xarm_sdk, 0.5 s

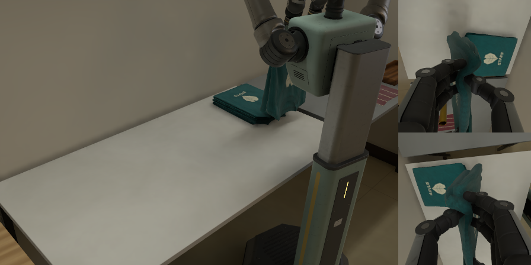R 393 -231 406, 18 3 -98, -96 -20 -18, 4, tips 0 -7 142, 23 7 145, 0 14 147, -23 7 145. L 352 -50 403, 17 4 -98, 97 19 18, 4, tips 0 8 142, 23 -7 145, 0 -14 147, -23 -8 145. Base. Camera -1021 1259 1064, 73 -46 -51, -53 -85 2
right.set_servo_cartesian([392.6, -230.9, 405.9, -169.5, -0.4, -78.6])
right.set_gripper_position(24)
right.move_thumb(0.0, -7.1, 142.1)
right.move_index(23.0, 6.7, 144.6)
right.move_middle(0.0, 14.1, 146.9)
right.move_ring(-23.0, 7.3, 144.6)
left.set_servo_cartesian([351.8, -50.1, 402.8, 169.8, -0.1, 101.3])
left.set_gripper_position(24)
left.move_thumb(0.0, 7.5, 142.3)
left.move_index(23.0, -6.5, 144.7)
left.move_middle(0.0, -13.7, 147.4)
left.move_ring(-23.0, -7.6, 145.2)
base.move(0.0, 0.0, 0.0)

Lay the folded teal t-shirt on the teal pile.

right.set_servo_cartesian([392.9, -231.1, 406.1, -169.5, -0.4, -78.6])
right.set_gripper_position(0)
right.move_thumb(0.0, 3.9, 136.3)
right.move_index(23.0, 3.4, 143.1)
right.move_middle(0.0, 3.3, 142.9)
right.move_ring(-23.0, 3.2, 142.9)
left.set_servo_cartesian([352.0, -50.4, 402.8, 169.8, -0.1, 101.3])
left.set_gripper_position(0)
left.move_thumb(0.0, -3.7, 136.7)
left.move_index(23.0, -2.6, 143.0)
left.move_middle(0.0, -1.8, 143.1)
left.move_ring(-23.0, -2.9, 142.8)
base.move(0.1, -0.4, 0.0)
